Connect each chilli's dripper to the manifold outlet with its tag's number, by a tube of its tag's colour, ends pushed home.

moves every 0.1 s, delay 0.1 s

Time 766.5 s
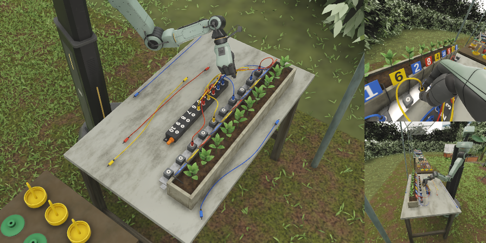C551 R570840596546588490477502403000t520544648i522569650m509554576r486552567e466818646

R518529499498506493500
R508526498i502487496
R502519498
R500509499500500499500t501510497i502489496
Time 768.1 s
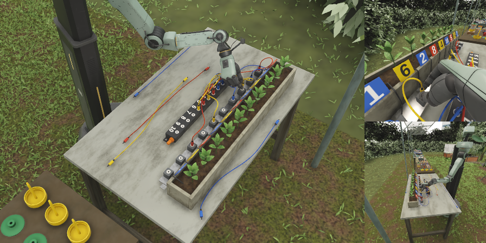C551 R575853595556582488472505404000t519543649i521569650m509554578r486551569e464819646

R501504500
R500503500t501508498i501492497
Rt501510498i502490497m500500499r500501499
Rt501511497i502489496
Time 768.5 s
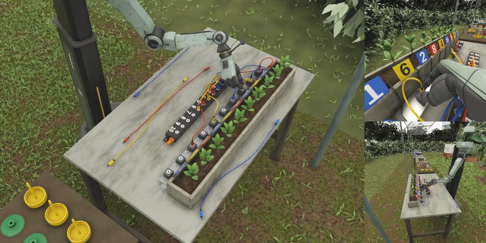C551 R575854595557581487472505404000t519543649i522569650m509554578r486551569e464819646

Rt501513496i502488496m500500498
Rt501514495i502486495r500500499
Rt502517494i503482494
R500504500t502519493i503480492
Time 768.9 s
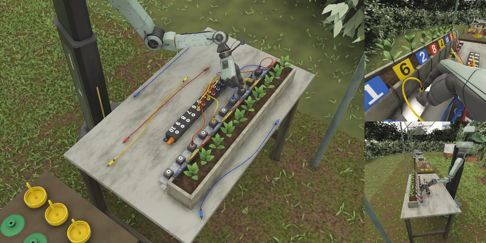C551 R575854595557581487472505404000t519543649i522568650m509554576r486551568e464820646

R500506500t502520493
R499508501
R499508501
hold
